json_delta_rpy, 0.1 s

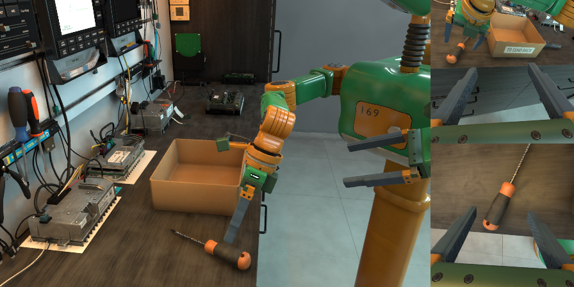R 529 -52 71, 38 -7 -92, -73 -63 -25, 80. L 338 67 204, 34 -83 -43, -79 -51 35, 80. Camera 876 368 519, -53 -73 -43, -81 59 -1

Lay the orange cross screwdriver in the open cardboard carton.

{"right": {"position": {"x": 3.8, "y": -0.6, "z": -6.5}, "rotation": {"roll": -2.4, "pitch": -0.4, "yaw": 2.0}, "grip": 0.90}}
